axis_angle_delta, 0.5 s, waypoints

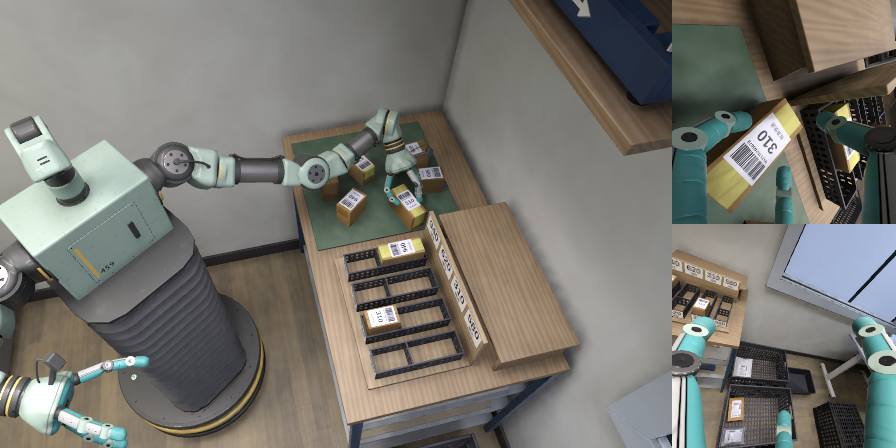R 484 -180 483, 73 58 -35, 61 -79 -5, 142, tips 0 -82 147, 71 41 147, -71 41 147. L 422 731 113, 66 -22 -72, 69 -23 69, 74, tips 0 45 146, 39 -23 146, -39 -23 146. Base. Camera 871 -91 1317, -38 41 -83, 74 67 -1

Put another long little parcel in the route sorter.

right position: 0.0 0.0 0.0; rotation: 0.99 0.05 0.09 0.1; middle: 0.0 0.0 0.0
left position: 0.0 0.0 -2.7; rotation: 0.68 0.60 0.41 0.1; gripper: 5.1; thumb: 0.0 -1.1 0.0; index: -0.4 0.3 0.1; middle: 0.8 0.5 0.0
base: 0.0 0.0 0.0
